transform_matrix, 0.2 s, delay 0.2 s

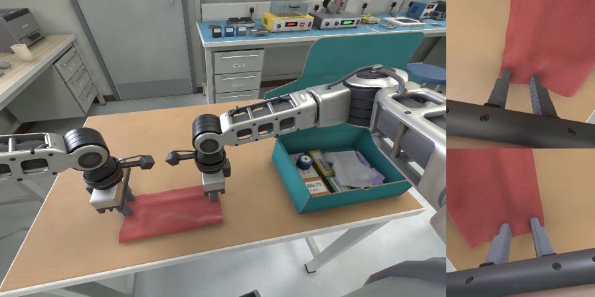R 388 -78 14, 0 0 -100, 99 -12 0, 30. L 415 140 14, 1 0 -100, -99 12 -1, 30. Base. Head -17 46. Camera 116 -24 465, 67 -21 -72, -30 -96 0
right matrix: 0.118 0.993 0.002 0.388 0.993 -0.118 0.000 -0.078 0.001 0.002 -1.000 0.014; gripper: 0.030
left matrix: -0.121 -0.993 0.010 0.415 -0.993 0.121 0.001 0.140 -0.002 -0.010 -1.000 0.014; gripper: 0.030
base: 0.000 0.000 0.000
head: -0.300 0.801

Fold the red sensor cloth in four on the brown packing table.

right matrix: 0.118 0.993 0.001 0.388 0.993 -0.118 0.000 -0.078 0.000 0.001 -1.000 0.022
left matrix: -0.121 -0.993 0.012 0.415 -0.993 0.121 0.001 0.140 -0.003 -0.012 -1.000 0.023
